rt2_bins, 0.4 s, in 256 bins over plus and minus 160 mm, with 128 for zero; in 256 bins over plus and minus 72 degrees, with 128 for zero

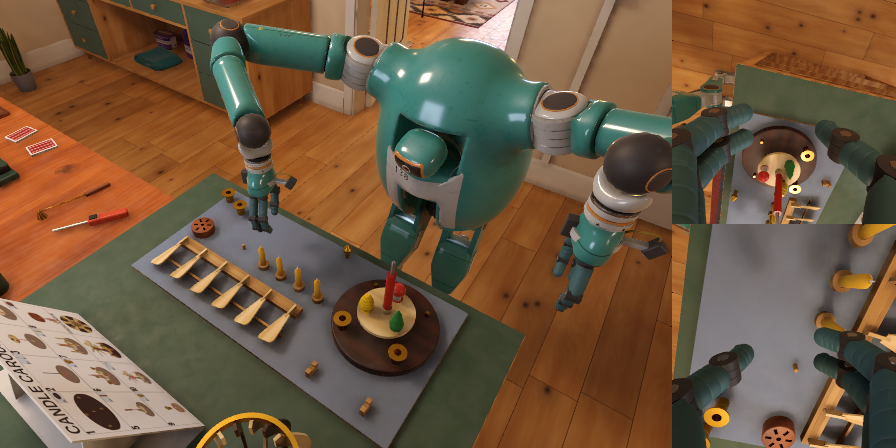R 405 -257 119, 2 8 -100, 93 35 5, 48, tips 0 -33 145, 12 32 147, -12 32 146. L 392 365 306, 0 -1 -100, 99 17 0, 50, tips 0 34 145, 12 -33 147, -12 -33 147. Base. Camera 946 321 850, -59 -41 -69, -58 81 0

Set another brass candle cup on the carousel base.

0 107 61 111 125 129 127 158 128 128 128 128 128 128 128 128 128 128 128 128 128 128 128 153 128 128 128 128 128 128 128 128 128 128 128 128
